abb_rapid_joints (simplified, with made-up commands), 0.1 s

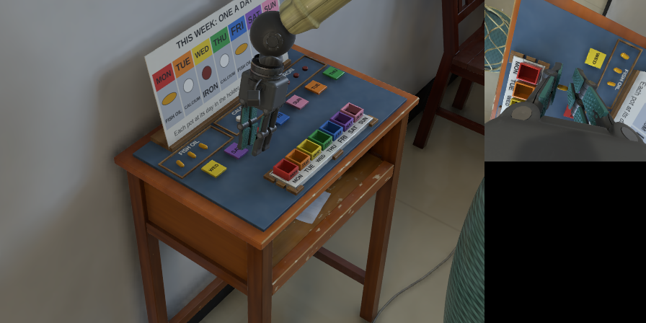R joints 144 11 36 108 -21 -43 -57, 659 50 877, -3 26 -97, 99 12 0, 21. Torso joints 424. Camera -178 977 1929, 51 -55 -66, -74 -68 -1
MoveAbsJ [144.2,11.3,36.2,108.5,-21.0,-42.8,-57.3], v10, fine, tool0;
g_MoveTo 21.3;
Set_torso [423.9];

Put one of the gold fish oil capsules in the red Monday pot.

MoveAbsJ [147.6,10.9,35.6,114.8,-20.1,-39.2,-53.5], v300, fine, tool0;
g_MoveTo 17.6;
